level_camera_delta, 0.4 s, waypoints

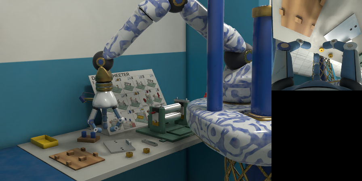R -117 309 1078, -1 100 -1, 78 1 63, 36, tips 0 -26 133, 23 13 133, -22 13 133. Base. Camera 407, 0 15 99, 100 3 0

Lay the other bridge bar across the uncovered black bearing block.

R499501500500500500499t500500500i500500500m500500500 B557400500
